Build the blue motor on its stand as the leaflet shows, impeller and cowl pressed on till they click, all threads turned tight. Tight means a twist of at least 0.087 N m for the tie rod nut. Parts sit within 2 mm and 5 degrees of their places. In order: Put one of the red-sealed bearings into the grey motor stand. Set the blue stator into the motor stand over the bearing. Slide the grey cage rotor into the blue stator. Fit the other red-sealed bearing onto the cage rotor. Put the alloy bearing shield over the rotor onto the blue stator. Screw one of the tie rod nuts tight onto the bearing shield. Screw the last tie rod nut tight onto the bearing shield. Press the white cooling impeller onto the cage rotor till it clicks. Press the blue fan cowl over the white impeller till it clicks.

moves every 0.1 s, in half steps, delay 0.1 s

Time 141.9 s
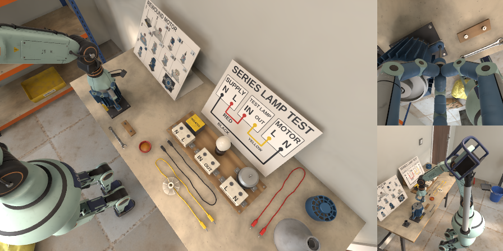C564 R415677370500600500473500404004t500490633i509505633m491505633e379563310

Rt500506496i490494492m511494492
R500500500499494498500t500502499i497498498m504498498
R498500501500484500500t500499500i501501500m499501500
R498502501500468500500t500497500i503502500m497502500
R500502500500434500500t500495500i504502500m496502500
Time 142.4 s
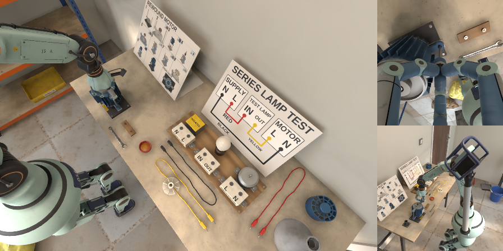C564 R415677370500600500485500401006t500489633i510506633m491506633e379563310

R500500500500404500500m496502500
R500500500500392500500t500498500i502501500m498501500
R500500500500390500500
R500500500498386501500
R500500500498388501500
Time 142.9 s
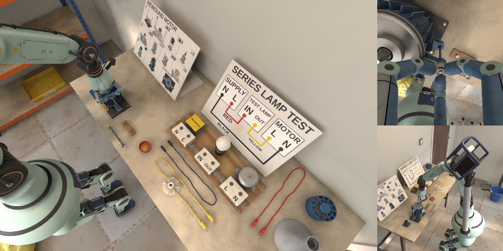C564 R415677370500600500575500434014t500485633i513507633m487507633e379563310

R500500500500390500500
R500500500500390500500
R500500500500388500500
R500500500498388501500
R502500499498388501500
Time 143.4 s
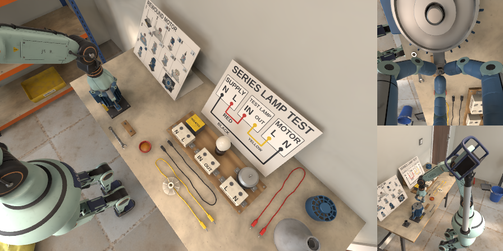C564 R415677370500600500594499533014t500485633i513508633m487507633e379563310

R500500500500388500500
R500500500500390500500
R500500500498388501500
R500500500498388501500
R500500500500388500500
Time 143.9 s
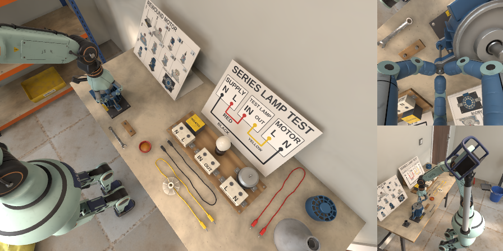C564 R415677370500600500506500600014t500485633i513508633m487507633e379563310

R500500500500388500500
R500500500500388500500
R500500500497390499500
R500500500497390499500
R500500500500388500500
